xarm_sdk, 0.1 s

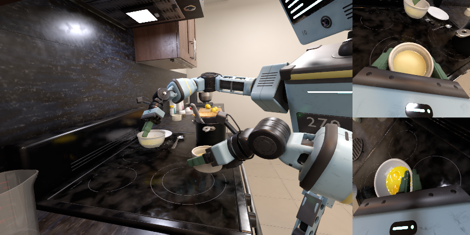R 609 -490 102, 60 32 -73, 24 -95 -22, 7. L 529 -189 87, 17 -86 -47, -98 -20 1, 89. Camera 831 193 304, -48 -86 -19, -86 50 -5
right.set_servo_cartesian([608.8, -490.0, 101.7, -163.5, -40.4, 3.6])
right.set_gripper_position(57)
left.set_servo_cartesian([529.1, -189.1, 87.4, 178.8, -61.9, -77.2])
left.set_gripper_position(686)

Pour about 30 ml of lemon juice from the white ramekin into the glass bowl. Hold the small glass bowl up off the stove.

right.set_servo_cartesian([609.4, -532.6, 86.5, -163.2, -40.5, -1.9])
right.set_gripper_position(3)
left.set_servo_cartesian([532.4, -190.0, 61.9, 178.8, -62.0, -77.2])
left.set_gripper_position(611)
